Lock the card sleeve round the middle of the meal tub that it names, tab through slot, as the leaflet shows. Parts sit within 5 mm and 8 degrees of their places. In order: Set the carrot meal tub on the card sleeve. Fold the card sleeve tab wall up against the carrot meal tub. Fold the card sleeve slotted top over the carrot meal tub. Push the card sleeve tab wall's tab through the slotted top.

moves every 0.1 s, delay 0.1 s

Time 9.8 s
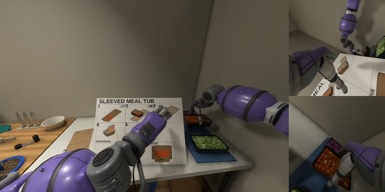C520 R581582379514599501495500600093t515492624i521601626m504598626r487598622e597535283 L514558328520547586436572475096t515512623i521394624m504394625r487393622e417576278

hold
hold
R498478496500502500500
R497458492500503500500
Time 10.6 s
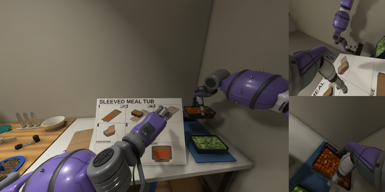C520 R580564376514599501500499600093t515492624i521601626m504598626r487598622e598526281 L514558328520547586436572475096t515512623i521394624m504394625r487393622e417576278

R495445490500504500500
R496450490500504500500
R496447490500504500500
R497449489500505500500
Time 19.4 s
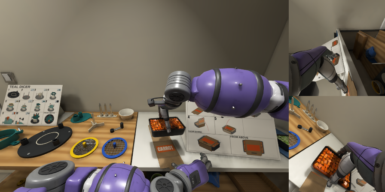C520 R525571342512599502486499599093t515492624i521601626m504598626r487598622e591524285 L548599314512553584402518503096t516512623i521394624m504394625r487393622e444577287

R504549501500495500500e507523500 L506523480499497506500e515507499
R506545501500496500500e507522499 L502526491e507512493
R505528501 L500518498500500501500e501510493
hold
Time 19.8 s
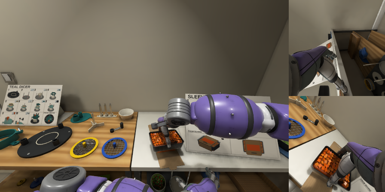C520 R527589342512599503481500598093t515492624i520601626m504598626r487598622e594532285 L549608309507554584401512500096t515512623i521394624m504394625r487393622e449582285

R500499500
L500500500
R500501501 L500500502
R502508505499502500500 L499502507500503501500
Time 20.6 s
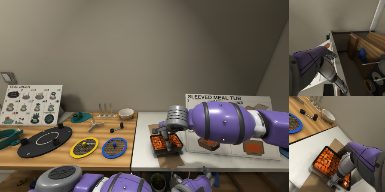C520 R528596345512599501484501599093t515492624i520601626m504598626r487598622e593536286 L549610314511554583401511506096t515512623i521394624m504394625r487393622e446579286

R500508500 L498499512
R500504500 L498500509
R500501500
hold
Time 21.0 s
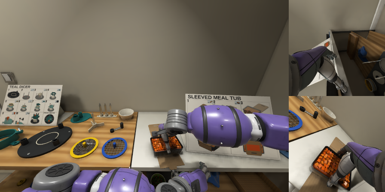C520 R528598346512599501484501599093t515492624i520601626m504598626r487598622e593537286 L548610318511554583401511506096t515513623i521394624m504394625r487393622e445578287

hold
R500500500t499521503i500491502r500498500
Rt500507502i500497501m500499500r500499500
Rt500499500i500501500m500501500r500501500
R500500500i500502499m500502500
Rt500499500m500502500r500502500
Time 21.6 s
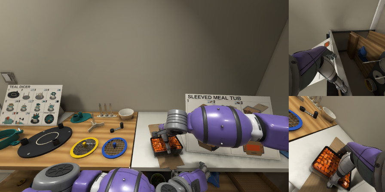C520 R528598345512599501484500599096t515489624i521602625m504599626r487599622e593537286 L548610318511554583401511506096t516512623i521394624m504394625r487393622e445578287

Rm500503500r500503500 Lt499500500
Rt500499500m500503500r500503500
Ri500502499
R500499500i500503499
R500490502i500504499 L500499500t499499500
R500482505 L500498500
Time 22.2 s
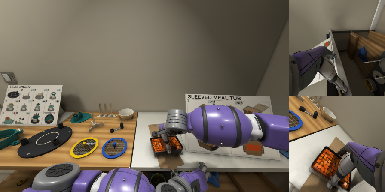C520 R528598346512599501484501599096t515488623i521601626m504603626r487602622e593536286 L548610318511554583401511506096t515512623i521394624m504394625r487393622e445578287

R500484514m500503500r500503500 L500497500
R500495521500500499500r500504500 L500497500t498500500
R500504518i500501500 L500497500500501501500
R500509510501500499500 L500495501
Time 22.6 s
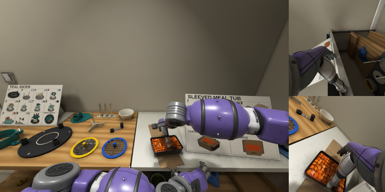C520 R528593352513599501485501599096t515488623i521605625m504605626r487606622e590535288 L548609318511554583401511506096t515512623i521394624m504394625r487393622e445577287

R500507503 L500489502
L500483505e499486507
R500501500m500501499 L499479509e498483509
L498480512e497483508
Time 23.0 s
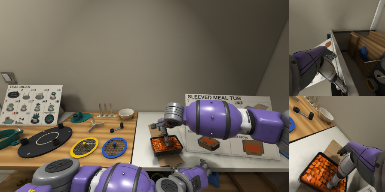C520 R528595353514599502484500599096t515488623i521604625m504606626r487606622e589536288 L548604319511554583401510506096t516512623i521394624m504394625r487393622e444573290

L498484514500500500500e497485506
Rt501500500 L498486517t497500500
L498491517
L497495517
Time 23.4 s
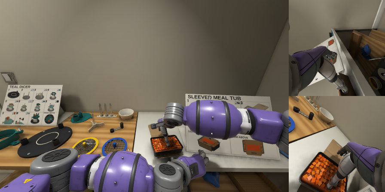C520 R528595353514599502484500599096t515488623i521604625m504606625r487606622e589536288 L547597325511554583401510506096t516512623i521394624m504394625r487393622e443567292

L497498516t497500500
L498499515
L499500509
hold
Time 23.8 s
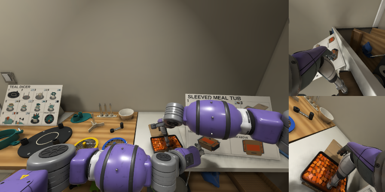C520 R528595353514599502484500599096t515488623i521604625m504606625r487606622e589536288 L546596331511554583401510506096t515513623i521394624m504394625r487393622e443566292

hold
Rt501499499 L500500499t497499500
L501500493
L502500485t498499500
Rt502500500 L503500479
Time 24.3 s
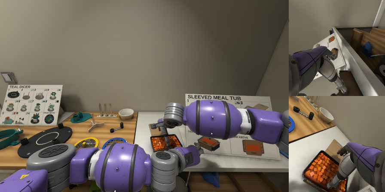C520 R528595353514599502484500599096t515488622i521604625m504606625r487606622e589536288 L546596330511554583401510506096t514512623i521394624m504394625r487393622e442566292

Rt502502501 L503499477e504502500
Rt502503501 L504498476
R500498501t502504501 L504494479t501500500
R499485504 L502487488t502501500
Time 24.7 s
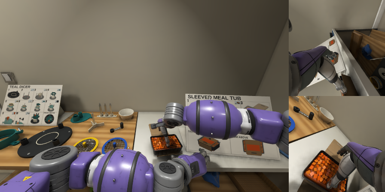C520 R528595353514599502484500599096t515488623i521604625m504606625r487606622e589536288 L547596321511554583401510506096t513512623i521394624m504394625r487393622e444568292

R498471511501501501500 L499481502
R495470525501501503500t499498500 L498484512
R492482537501501504500t499497500r501501500 L497493519
R490495545501502505500t499497500 L497499522
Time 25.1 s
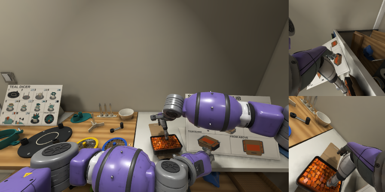C520 R526586360511599502485499599096t516490623i521604625m504606625r487606622e584533291 L548590321511554583401510506096t515513623i521394624m504394625r487393622e444564293

R490503547502502505500 L497499522
R490512545502502505500 L497500521
R490519544502502505500 L497501521e496492502
R491525541502502505500 L496502521
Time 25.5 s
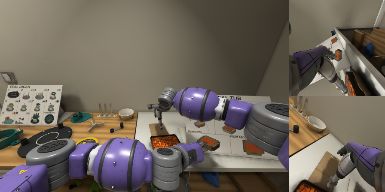C520 R523587376505600503488498599096t516488623i521604625m504607625r488607622e574536295 L546589329511554583401510506096t515513623i521394624m504394625r487393622e443563293

R492526537502501504500 L497502520
R495518523 L498502512
R498508509
hold
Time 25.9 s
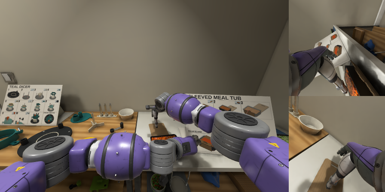C520 R519596391500600504490496599096t516488623i521604625m504607625r488607622e557543298 L545590336511554583401510506096t515513623i521394624m504394625r487393622e442560294

R501501500501500501500
hold
hold
Ri501502499
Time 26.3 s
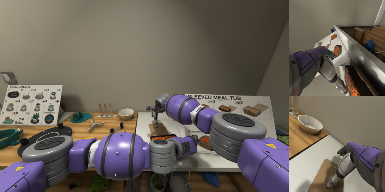C520 R519596391499600505490495599096t516488623i521604625m504607625r488607622e558544298 L545590336511554583401510506096t515513623i521394624m504394625r487393622e442560294

Rt514509502i501506498m500503500r500500499
Rt546537497i502518492m500514498r499507497
Rt559567480i504533480m501529491r497518492
Rt540587460i505532477m501538482r496526487
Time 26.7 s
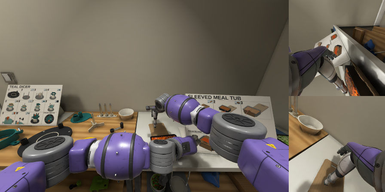C520 R519596391499600505490495599096t534498625i522610623m504611625r488609621e558544298 L545590336511554583401510506096t515513623i521394624m504394625r487393622e442560294

Rt499582454i504519484m501531480r496527481
Rt481553468i502507492m500515489r497518485
Rt487521486i501503496m500506494r499507494
Rt495505497i500495504m500498501r500500501
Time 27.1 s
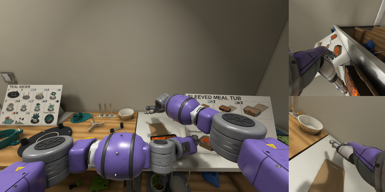C520 R519596391499600505490495599034t567596578i526639602m504651605r483640603e558544298 L545590336511554583401510507096t515513623i521394624m504394625r487393622e442560294

Rt501499501i498472513m500480512r501488509
Rt502497503i497451510m500454515r502467514
Rt501497503i497452500m500445505r503449506
Ri498469492m500456495r503452496
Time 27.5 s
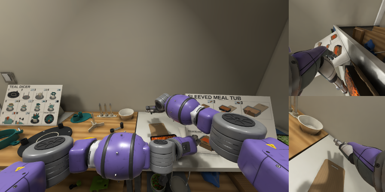C520 R519596391499600505490495599006t563599576i525612613m505629617r484627611e558544298 L545590336511554583401510507096t515513623i521394624m504394625r487393622e442560294

Rt501498502r502473492
Rm500491496
Rr500497497
R500502500r500498498 L500501500
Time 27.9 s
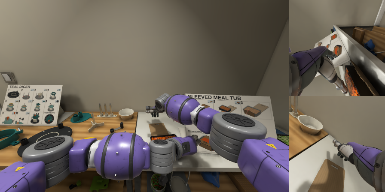C520 R519596391499600505490495599000t565596579i523581605m505586612r487581608e558544298 L545590336511554583401510507096t515513623i521394624m504394625r487393622e442560294

R501512503500501499500 L499504500502503500500
R502523506501501499500 L499507500504506501500
R502528506 L498509500505507501500
R503526505501501500500 L498510500505507501500
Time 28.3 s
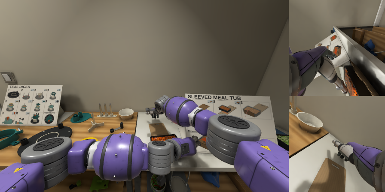C520 R520602392500600505490494599000t565596580i523581605m505584611r487579606e554548298 L545592336515551585401509512096t515513623i521394624m504394625r487393622e440562293

R502520502 L498510499505507501500
R500514500 L498508499505506501500
R500508498 L498506500503504501500
R501503496
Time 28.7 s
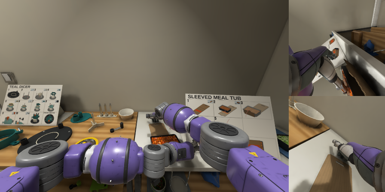C520 R520609393500600506491494599000t565596580i523581605m505584611r487579606e551551298 L545595336522546586402507521096t514513623i521394624m504394625r487393622e437563292

R502500495
R501499494 Lt503500500
R500495496 Lt504500500
R500490498
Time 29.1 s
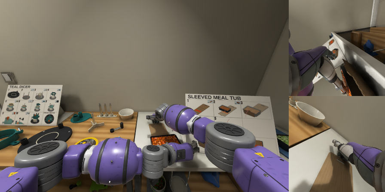C520 R521610391500600506491494599000t565596580i523581605m505585611r487579606e556551297 L544595336522545586403506522096t512512623i521394624m504394625r487393622e437563292

R500485498 Lt505500501
R500482497m501497499
R500479496 Lt506500501
R500477495 L500501500
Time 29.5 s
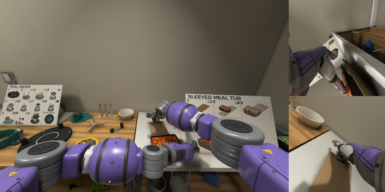C520 R521603390500600506491494599000t565596580i523581605m505586611r487579606e560546298 L544595336522545586403506522096t513512623i521394624m504394625r487393622e437563292

R501476492m500496499
R501476489m500495499 Lt506499500
R502477488m500498500
R502479487m499501500 Lt507500500
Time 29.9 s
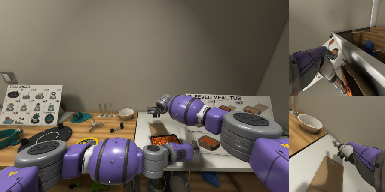C520 R521595387500600506491494599000t565596580i523581605m505583610r487579606e565542297 L544595336522545586403505522096t514512623i521394624m504394625r487393622e437563292

R502480485 Lt509500501
R502483484
R501489489 Lt508499501
R500498497
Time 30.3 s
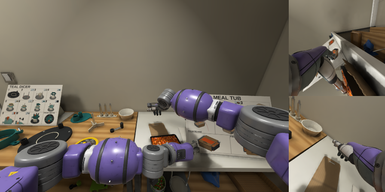C520 R522586381500600507491493599000t565596580i523581605m504583611r487579606e573537295 L544595336522545586403505522096t514513623i521394624m504394625r487393622e437563292

R499509510
R498519519 Lt508499500
R497526521
R497528519
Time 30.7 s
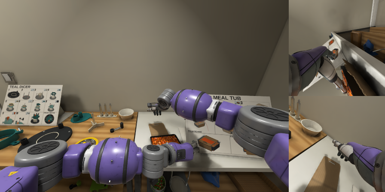C520 R521589383500600506491494599000t565596580i523581605m504584611r487579606e570539296 L544595336522545586403505522096t514512623i521394624m504394625r487393622e437563292

R498527516
R499526514 L500500500t509499501
R500517510 L501492497t510498501
R500510508 L501483491t509497501
